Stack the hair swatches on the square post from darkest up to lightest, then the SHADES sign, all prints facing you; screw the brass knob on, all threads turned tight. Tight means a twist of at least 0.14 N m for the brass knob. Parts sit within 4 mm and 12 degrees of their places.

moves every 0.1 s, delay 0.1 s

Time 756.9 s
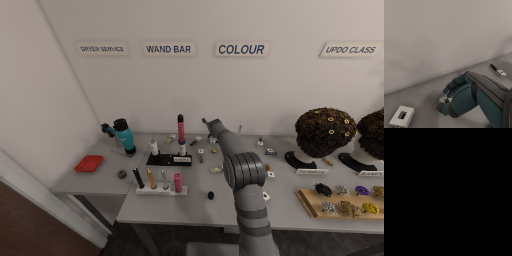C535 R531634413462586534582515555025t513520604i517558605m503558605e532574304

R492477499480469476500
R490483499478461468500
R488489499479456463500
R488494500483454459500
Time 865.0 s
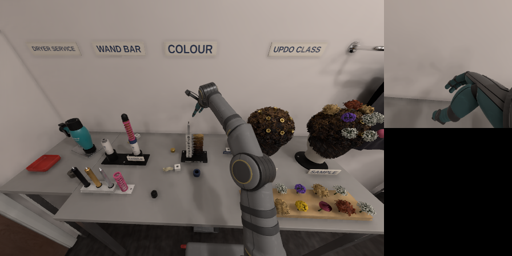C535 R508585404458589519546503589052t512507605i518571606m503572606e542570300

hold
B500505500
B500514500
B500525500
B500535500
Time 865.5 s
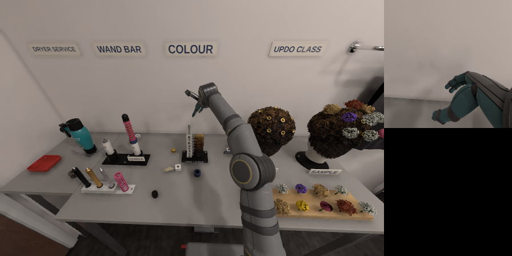C535 R507585404458589519546503589052t512507605i518571606m503572606e540571301

B500544500
B500553499
B500560499
B500565500
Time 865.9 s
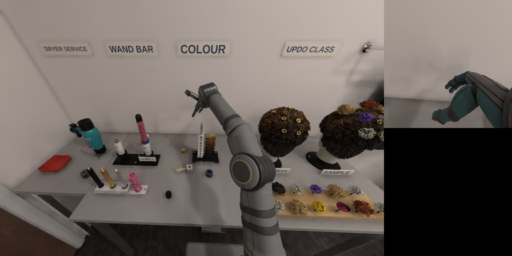C537 R505590407458589519545503589052t512507605i518571606m503572606e538576304

B500569500
B500572500
B500573499
B500572500
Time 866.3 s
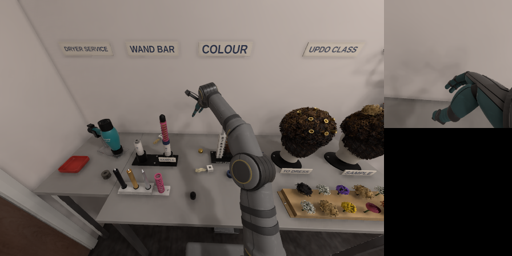C535 R507585408458589520547503588052t512507605i518571606m503572606e535571304

B500570500
B500566500
B500561499
B500554499
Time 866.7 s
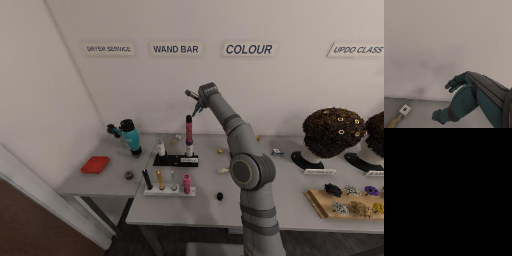C535 R502588405458589520547503588052t512507605i518571606m503572606e535573301

B500546500
B500537500
B500528500
B500517500
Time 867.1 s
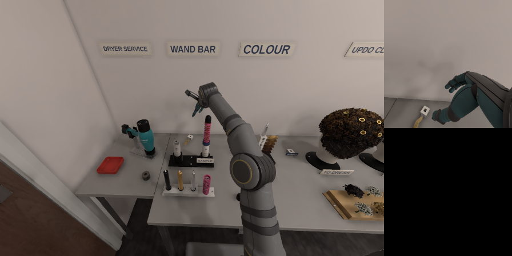C535 R506588405458589519546502589052t512507605i518571606m503572606e539573301

hold
hold
hold
hold
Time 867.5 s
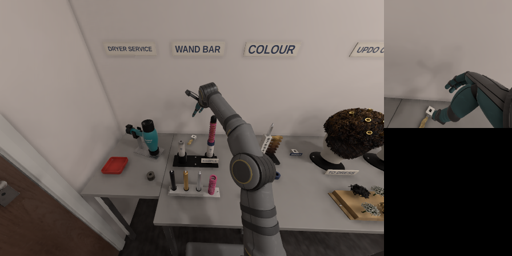C535 R508586404458589520547503588052t512507605i518571606m503572606e541571300

hold
hold
R497512505500509499500
R494527511499518497500
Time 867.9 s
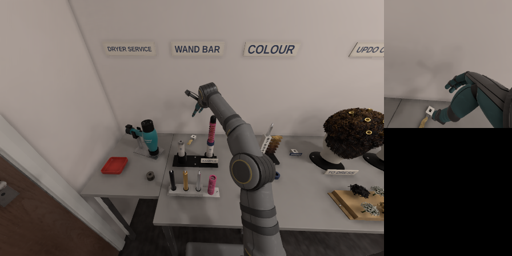C535 R506584409458589520547503588052t512507605i518571606m503572606e539569305

R492548514500528497500
R494565515500533497500
R500577513502532499500
R506583512503527500500
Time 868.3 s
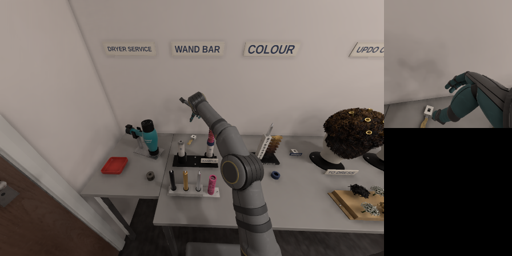C535 R505598413467590529569502573052t512507605i518571606m503572606e533572307

R508582513504520501500
R508577514503514501500
R503563514502508501500
R498548513
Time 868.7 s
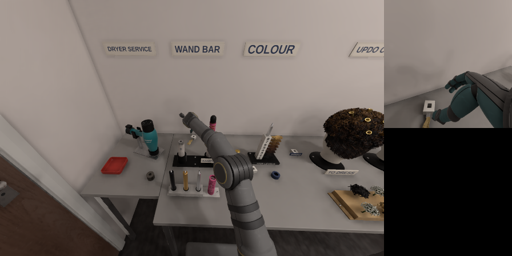C535 R507622418474589538583500556052t512507605i518571606m503572606e529576310

R497530510
hold
R499507503
hold
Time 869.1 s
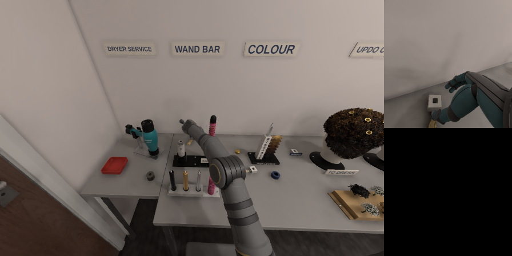C535 R506632421475588539584500555052t512507605i518571606m503572606e527582313

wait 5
R501499500
hold
hold
R500504502
R498510505
R497515507
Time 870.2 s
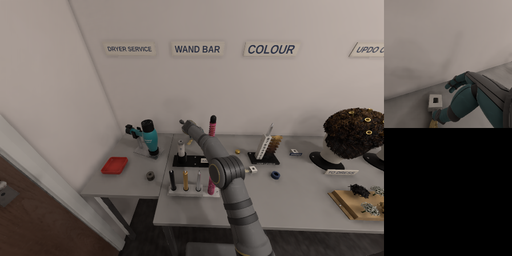C535 R506633421474588539584500555052t512507605i518571606m503572606e526583314

R496516507t500502500i500499500m500497500
R497514506t500508500i500493500m500491500
R497510504t500511500i500490500m500488500
R499506503t500511500i500489500m500487500
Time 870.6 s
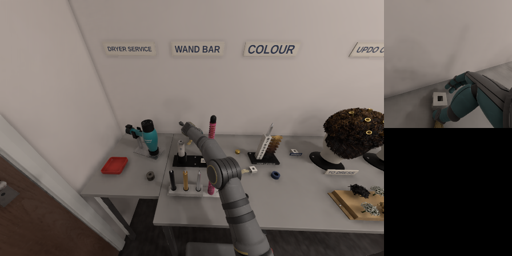C535 R505637423475588539584500555048t512509605i518570606m503569606e525587316

Rt500511500i500488500m500489500
Rt500509500i500493500m500494500
R500500500t500502499i499496499m501499499
Rt501508498i499494498m501499499
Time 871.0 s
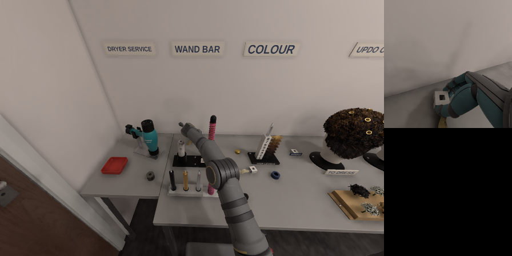C535 R504639424475588539584500555029t513517605i519560607m503557606e525589317

Rt501513496i499490497m501497498
hold
hold
R500486500
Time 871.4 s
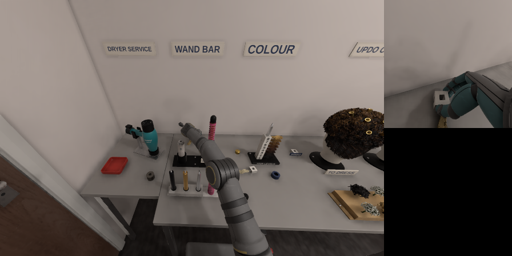C535 R504639424475588539584500555028t513518604i518559606m503558605e525589317

R500471500
R501450495499499500500
R504435488497498499500
R509425480495495498500
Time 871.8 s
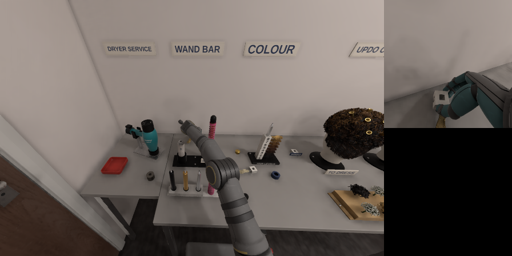C535 R504633424475588539584500555027t513519604i519559606m504557605e525588316

R515421475493492497500
R523424474492488497500e523469484
R531430475492484497500e528472485
R540441479493481498500
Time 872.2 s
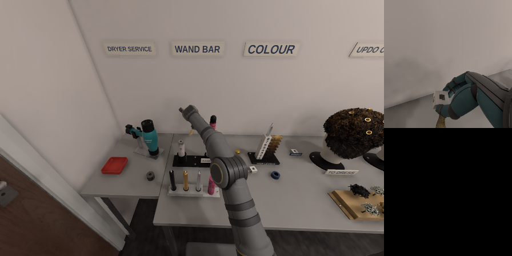C535 R507610417474591532580501560027t513519604i519559606m504557605e528579312

R546451481494480499500
R553464479495479501500
R558475475496477502500
R564487467497476503500
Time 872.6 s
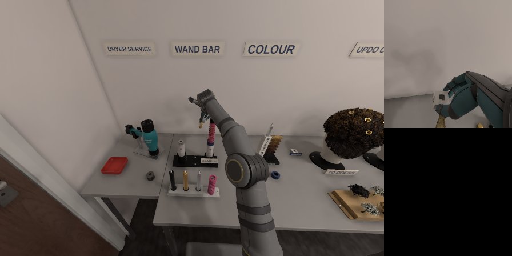C535 R519595411470593520567505574027t513519604i519559606m504557605e538571307

R567496459499474504500
R569505452500475505500
R569511447500475505500
R568516444500477506500
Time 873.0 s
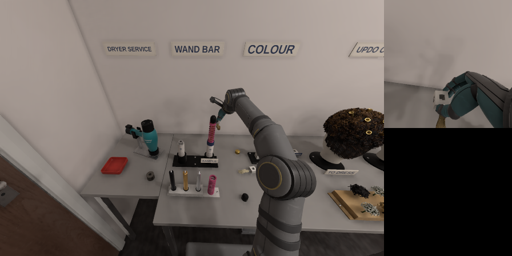C535 R538592400463592510545509589027t513519604i519559606m504557605e553562294

R566519442500477506500
R565520441501479506500e525494458
R563521440501481505500e523497462
R561523439501484504500
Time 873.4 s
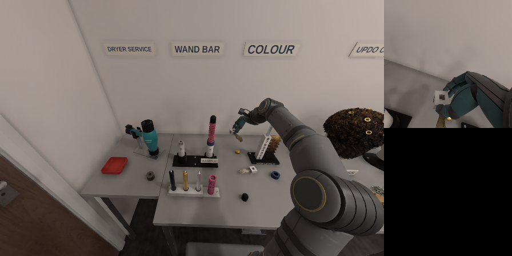C535 R558597382456590500522511597027t513519604i519559606m504557605e561557279

R559524439502486504500
R557525442502489504500
R557526444502492503500
R558528447502495502500
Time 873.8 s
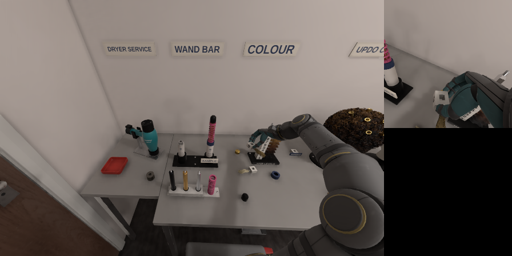C535 R575604364453588495507509599027t513519604i519559606m504557605e566557269

R560531447503497501500
R562534447503499500500
R562536447504500500500
R561538448504501499500
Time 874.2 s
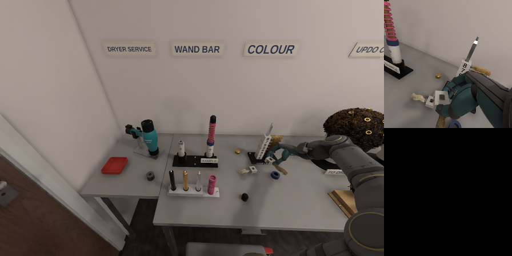C535 R593613348451587496502506600027t513519604i519559606m504557605e572559262

R559540449504502499500e529521475
R553544455503502498500
R544548462502502498500
R529547475
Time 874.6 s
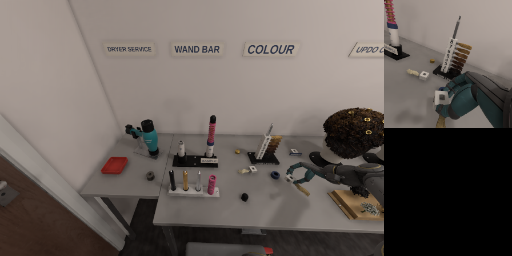C535 R611624333452588501504501600027t513519604i519559606m504557605e580564254

R515542486501501499500t502509499i499492498m500498500
R506530495t501503500i500497500m500499500
Rt500499500i500501500m500501500
Rt500499500i500502500m500502500
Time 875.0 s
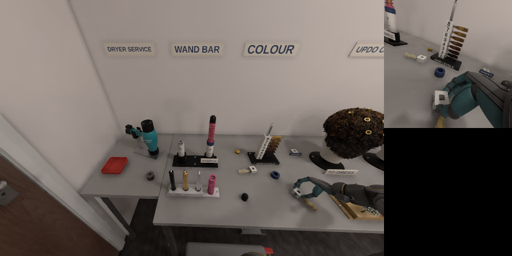C535 R618636327453588503505500600027t513518604i518559606m503557605e586570251

R500503500t499498500i500502500m500503500
Rt499497500i500502500m500503500
Rt498493500i500507499m500507500
Rt497485500i499512499m500512500
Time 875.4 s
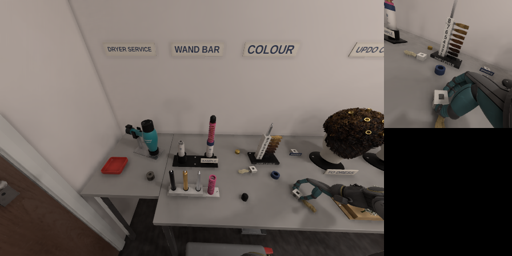C535 R618639326453588503505500600031t515518604i519562606m503560605e586570251

Rt497483500i499510499m500511500
Rt497484499m500508500
R503493501t500498500i500501500
R508484501t501504500
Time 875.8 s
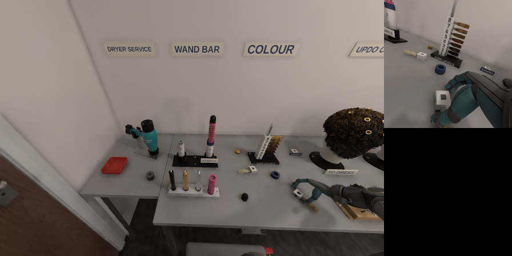C535 R618639326453588503505500600059t512501604i518573605m503571605e586571251

R515472503499504497500
R519463507498510492500
R518464516495521482500
R512471525491532472500t500502500i500498500m500499500
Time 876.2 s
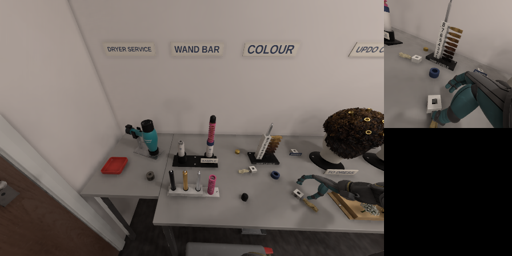C535 R622632327457590504510501599054t513506604i518572605m503572605e585569252

R503482528486539467500i500499500
R495490527482542465500t500506500i500496500m500498500
R488493521481541467500t500505500i500496500m500495500
R481493514480539469500t500505500m500498500
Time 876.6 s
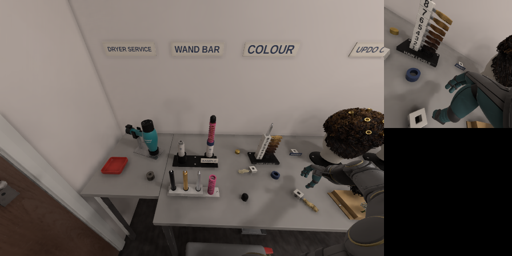C535 R625627335488599498548507587049t513509604i518570605m503571605e567557260

R475493507481537471500t500501500m500498500
R471500496480535472500t500503500i500497500m500499500
R472508486481531475500t499500500i500499500
R483516482486522481500
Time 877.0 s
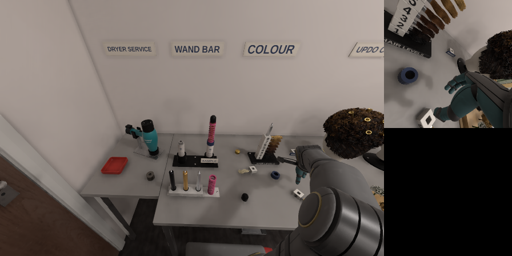C535 R618627335511596476579506561042t513512604i518567605m503568605e552552268

R493520485492513488500t500499500i500501500m500499500
R500518490
R502513494
hold
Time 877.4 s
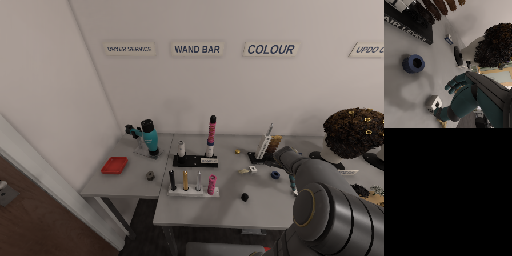C535 R615632330519592465587500549043t513512604i518567605m503567605e551552270

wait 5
R500500501
R499500501
hold
hold
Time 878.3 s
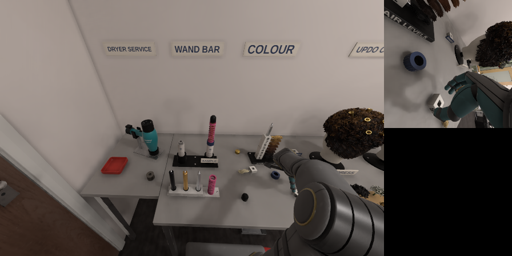C535 R615633330519592465588500548043t513512604i518567605m503567605e552553270

hold
R501501500
R502505497
R504510493
R504514491
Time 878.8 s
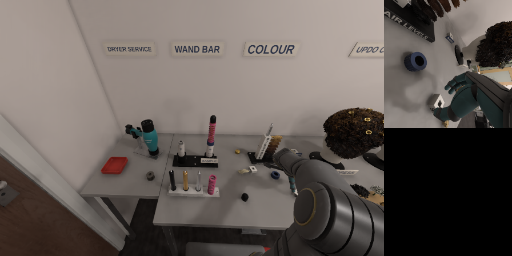C535 R615634330519592465588500548043t513512604i518567605m503567605e552553270

R504516491t500503500i500497500m500497500
R503514493t500508500i500492500m500492500
R503511495t500512500i500488500m500488500
Rt500508500i500491500m500492500
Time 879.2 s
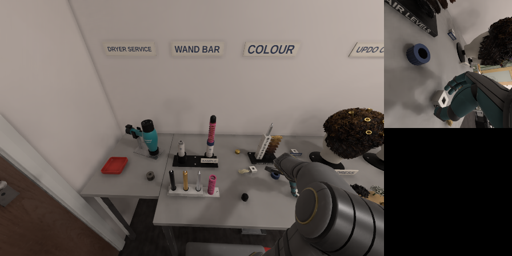C535 R617638327519592465588500548038t513514604i518564605m503564605e553553270

Rt500504500i500498500m500499500
Rt501508498i499497499m500500499
Rt501513497i499494498m500498498
hold
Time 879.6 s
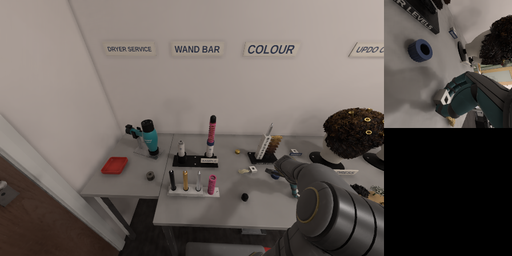C535 R617639326519592465588500548027t513519605i518559606m503559606e553553270

Rt501513497i500490498m500494499
Rt501512497
hold
R500498500
R500487500
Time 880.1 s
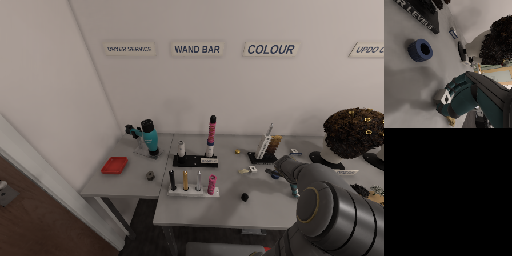C535 R617639326519592465588500548025t513520604i518558605m503558605e553553270

R500474502
R502457513498499500500
R503446526497498500500
R503440542495495500500
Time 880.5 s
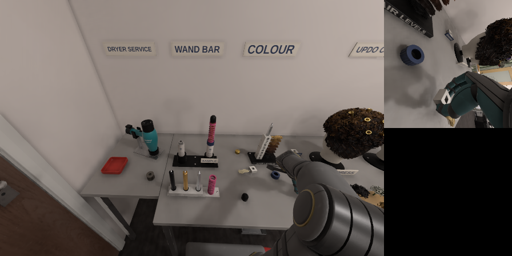C535 R617632328519591464587501549025t513520604i518558605m503558605e551552269

R502439554495492500500
R498439559495488500500
R494437560496483501500
R488435557498477501500
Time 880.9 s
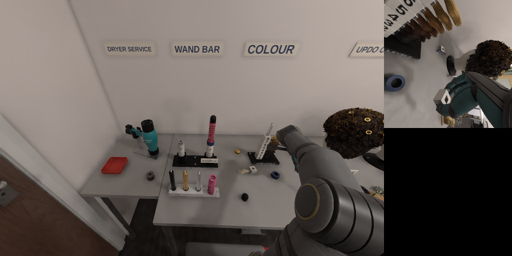C535 R618613343522589461583503556025t513520604i518558605m503558605e555554273

R483432553500473501500
R478429548501468500500
R474428544503464500500e507504508
R469429541503461501500e508505507
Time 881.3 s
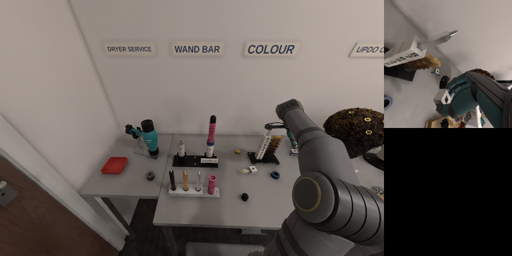C535 R613593359531589468564505576025t513520604i518558605m503558605e559556278

R464432539504458501500e510506510
R459445538504457501500e509507512
R456462537504459502500
R465486528503469501500
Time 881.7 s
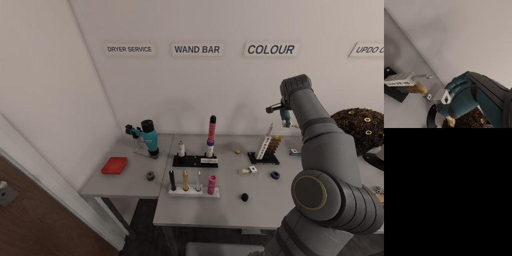C535 R602574372540591487527502596025t513520604i518558605m503558605e561558281

R476505519502480501500
R489512510
R495511505501495501500
R498506502
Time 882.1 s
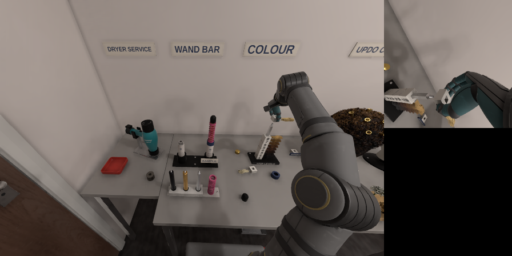C535 R595574378541591498505500600025t513520604i518558605m503558605e563559282

hold
hold
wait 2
R500502500
R500504500
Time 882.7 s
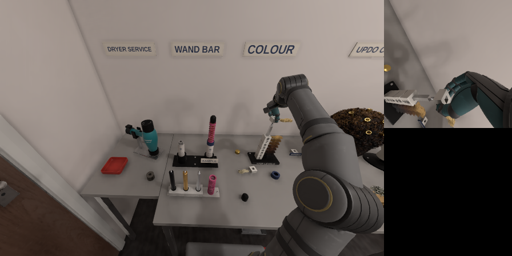C535 R595575379540592499503500600025t513520604i518558605m503558605e563559281

R500508500
R500510500
R500512500
R500513501
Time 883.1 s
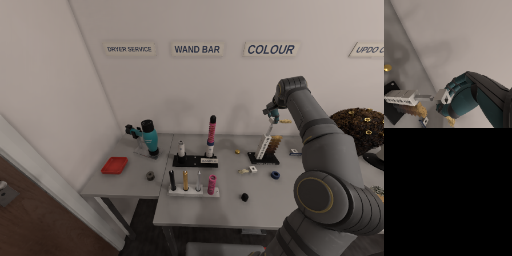C535 R595577378540592499503500600025t513520604i518558605m503558605e562558280

R500517501
R500522501
R500531500
R500539500
